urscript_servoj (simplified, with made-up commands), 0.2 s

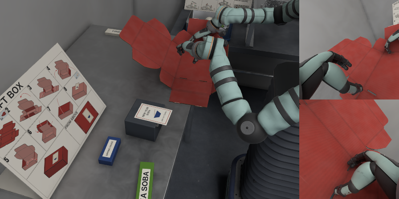R joints 22 49 -20 106 57 -77 49, 508 -296 817, 0 0 -100, 99 12 0, 62, tips 13 2 105, 18 77 106, 4 77 106. L joints 44 21 -33 106 52 -73 55, 517 -30 938, 10 -43 -90, -86 42 -30, 50, tips 13 -8 105, 17 -70 106, 3 -71 106. Torso joints 245. Base. Camera 384 919 1556, 22 -71 -67, -96 -29 -1
right: servoj([0.3906, 0.8501, -0.3484, 1.8467, 0.9954, -1.3472, 0.8578])
right: rq_move(59)
right: set_thumb([0.013, 0.002, 0.105])
right: set_index([0.018, 0.077, 0.106])
right: set_middle([0.004, 0.077, 0.106])
left: servoj([0.7605, 0.3738, -0.5808, 1.8580, 0.9050, -1.2828, 0.9681])
left: rq_move(96)
left: set_thumb([0.013, -0.008, 0.105])
left: set_index([0.017, -0.070, 0.106])
left: set_middle([0.003, -0.071, 0.106])
set_torso([0.245])
set_base([0.000, 0.000, 0.0000])

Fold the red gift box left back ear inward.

right: servoj([0.4110, 0.8751, -0.3670, 1.8351, 1.0746, -1.2955, 0.7202])
right: rq_move(58)
right: set_middle([0.003, 0.077, 0.106])
left: servoj([0.6788, 0.3506, -0.5421, 1.8829, 0.7997, -1.1965, 1.0090])
left: rq_move(95)
left: set_thumb([0.013, -0.007, 0.105])
left: set_index([0.017, -0.071, 0.106])
set_base([0.000, 0.000, 0.0001])
